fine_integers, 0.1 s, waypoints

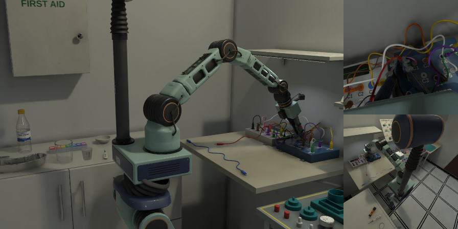R 786 77 71, 54 -1 -84, -1 -100 0, 10. Base. Camera -482 -1178 555, 41 88 -23, 91 -42 0
78644,7724,7061,30103,-163,8893,1026,0,0,0

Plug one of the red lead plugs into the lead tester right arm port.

78579,7767,6918,30158,-157,8752,48,19,1,0
